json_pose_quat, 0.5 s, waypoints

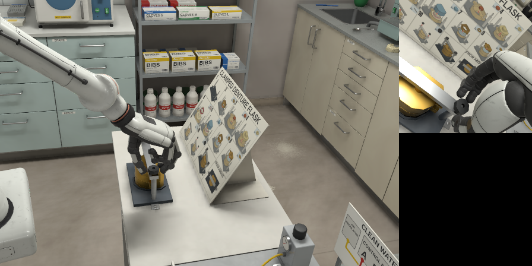R 518 -10 130, 0 -1 -100, 100 -7 0, 35, tips 21 38 176, 34 94 178, 9 95 178, -14 57 94, -31 56 84. Base. Camera 225 -909 824, 37 77 -52, 91 -40 6
{"arm": {"position": [0.518, -0.010, 0.130], "rotation": [0.004, 0.730, 0.683, -0.003], "gripper": 0.035, "thumb": [0.021, 0.038, 0.176], "index": [0.034, 0.094, 0.178], "middle": [0.009, 0.095, 0.178], "ring": [-0.014, 0.057, 0.094], "little": [-0.031, 0.056, 0.084]}, "base": [0.000, 0.000, 0.000]}

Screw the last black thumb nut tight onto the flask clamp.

{"arm": {"position": [0.518, -0.012, 0.130], "rotation": [0.004, 0.499, 0.866, -0.003], "index": [0.034, 0.094, 0.177], "ring": [-0.014, 0.057, 0.093]}}
